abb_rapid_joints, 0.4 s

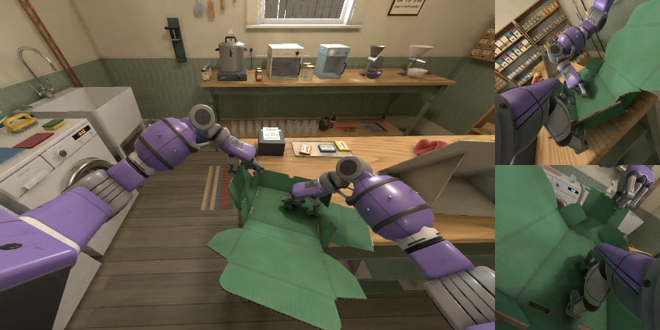R joints 69 20 -51 70 80 -80 -55, 491 -27 879, -13 -2 -99, -2 100 -2, 30, tips 16 16 107, 16 78 107, 6 43 74, -10 40 66. L joints 62 44 -34 91 93 -80 -53, 491 165 988, 2 -14 -99, -15 98 -14, 30, tips 16 -15 107, 16 -78 107, 6 -44 74, -10 -40 66. Torso joints 482. Base. Head 20 42. Camera 137 29 1379, 69 26 -67, 35 -94 0
T_ROB_R: MoveAbsJ [68.6,19.6,-50.8,70.3,80.3,-79.8,-55.1], vmax, fine, tool0;
T_ROB_R: g_MoveTo 29.6;
T_ROB_R: Set_thumb [16.0,16.0,106.9];
T_ROB_R: Set_index [15.9,78.0,107.4];
T_ROB_R: Set_middle [6.1,43.3,74.5];
T_ROB_R: Set_ring [-10.1,40.4,65.8];
T_ROB_L: MoveAbsJ [62.4,43.6,-33.5,91.3,93.0,-80.2,-52.7], vmax, fine, tool0;
T_ROB_L: g_MoveTo 30.3;
T_ROB_L: Set_thumb [16.1,-15.5,107.2];
T_ROB_L: Set_index [16.0,-78.0,107.3];
T_ROB_L: Set_middle [6.2,-43.5,74.2];
T_ROB_L: Set_ring [-9.8,-40.3,65.8];
Set_torso [481.6];
Set_base [0.0,0.0,0.0];
Set_head [20.4,42.3];

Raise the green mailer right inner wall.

T_ROB_R: MoveAbsJ [68.3,19.2,-51.0,69.1,80.2,-79.4,-56.0], vmax, fine, tool0;
T_ROB_R: g_MoveTo 32.3;
T_ROB_R: Set_thumb [13.7,15.1,107.8];
T_ROB_R: Set_index [14.9,82.1,109.4];
T_ROB_R: Set_middle [6.1,43.3,74.6];
T_ROB_R: Set_ring [-10.1,40.4,65.9];
T_ROB_L: MoveAbsJ [69.7,35.0,-41.0,93.7,82.9,-81.9,-39.8], vmax, fine, tool0;
T_ROB_L: g_MoveTo 28.9;
T_ROB_L: Set_thumb [15.6,-16.0,106.8];
T_ROB_L: Set_index [16.0,-78.1,107.3];
T_ROB_L: Set_middle [6.2,-43.6,74.6];
T_ROB_L: Set_ring [-9.8,-40.2,66.5];
Set_base [0.0,0.2,0.0];
Set_head [20.5,42.2];
